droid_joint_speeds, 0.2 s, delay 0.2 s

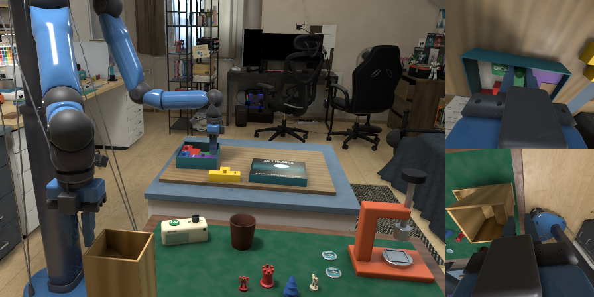R joints 59 39 62 -1 -103 27, 364 -703 180, -4 2 -100, -100 -7 3, 22. L joints -5 13 82 0 -95 7, 514 178 64, 0 0 -100, 4 -100 0, 24. Torso joints 776. Base. Camera 702 -1304 592, -9 94 -33, 99 11 2

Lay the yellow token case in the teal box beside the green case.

[0.00, 0.00, 0.00, 0.00, 0.00, 0.00, 0.75, -0.03, 0.02, 0.30, 0.01, -0.30, -0.10, 0.74, 0.000, 0.000, 0.000, 0.00]
